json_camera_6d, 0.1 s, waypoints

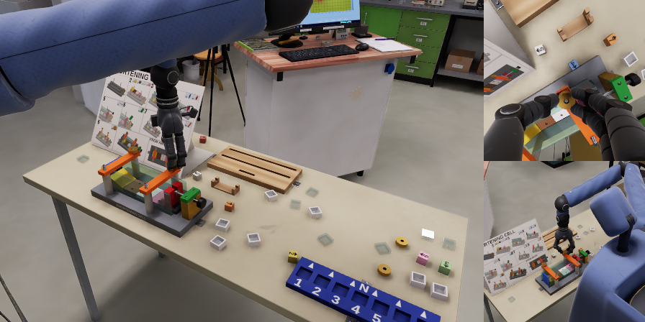R -208 -2 1106, -1 87 50, 41 46 -79, 18, tips 0 -20 176, 15 20 177, -15 22 178. Base. Camera 727, 2 -85 -53
{"arm": {"position": [-0.208, -0.002, 1.106], "rotation": [0.914, -0.192, 0.357, 0.405, 0.463, -0.789], "gripper": 0.018, "thumb": [0.000, -0.020, 0.176], "index": [0.015, 0.020, 0.177], "middle": [-0.015, 0.022, 0.178]}, "base": [0.000, 0.000, 0.000]}

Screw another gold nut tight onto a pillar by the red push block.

{"arm": {"position": [-0.205, -0.002, 1.106], "rotation": [0.980, 0.130, -0.152, -0.196, 0.488, -0.851], "gripper": 0.004, "thumb": [0.000, -0.009, 0.172], "index": [0.015, 0.011, 0.174], "middle": [-0.015, 0.009, 0.174]}, "base": [0.000, 0.000, 0.001]}
